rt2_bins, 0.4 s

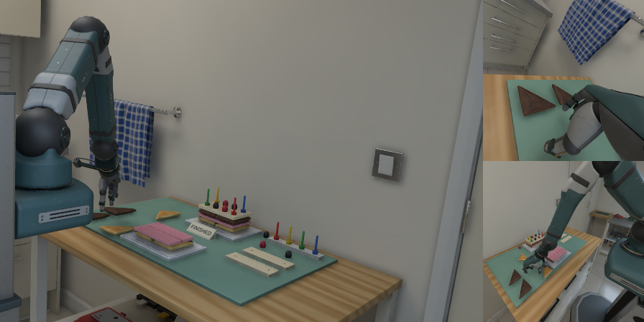R 473 337 77, -6 1 -100, 83 56 -4, 44, tips 15 6 124, 15 88 126, 6 43 74. Base. Camera -469 -996 572, 76 63 -19, 65 -75 10

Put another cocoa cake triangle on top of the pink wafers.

0 117 171 111 131 121 152 139 128 128 128 128 128 128 128 128 128 128 128 128
